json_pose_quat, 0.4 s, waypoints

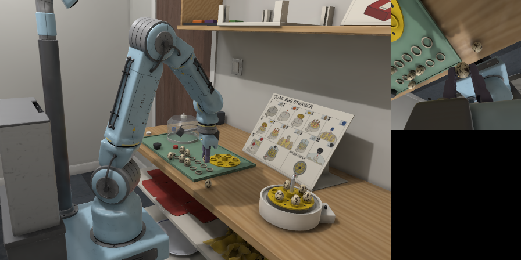R 396 34 99, 0 0 -100, -34 -94 0, 24. Base. Camera -207 -810 514, 53 80 -30, 84 -54 4
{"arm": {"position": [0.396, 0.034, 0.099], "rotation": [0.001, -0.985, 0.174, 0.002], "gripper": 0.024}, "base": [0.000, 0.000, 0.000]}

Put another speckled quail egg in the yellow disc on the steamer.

{"arm": {"position": [0.439, -0.104, 0.134], "rotation": [0.003, -0.971, 0.240, 0.001], "gripper": 0.022}}
